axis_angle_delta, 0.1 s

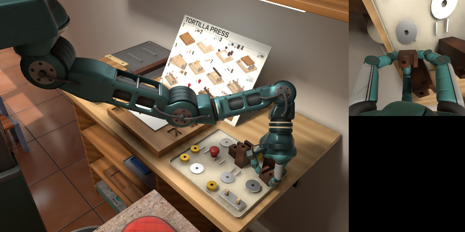R 538 -368 31, 0 1 -100, 62 79 1, 34, tips 0 -28 153, 28 16 153, -14 8 150. Base. Camera -37 -720 723, 45 65 -61, 82 -57 -1

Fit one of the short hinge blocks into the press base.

position: 0.0 0.0 0.9; gripper: 1.9; thumb: 0.0 1.5 -0.5; index: -2.0 -1.2 -0.8; middle: 0.6 -0.3 -0.3
base: 0.0 0.0 0.0
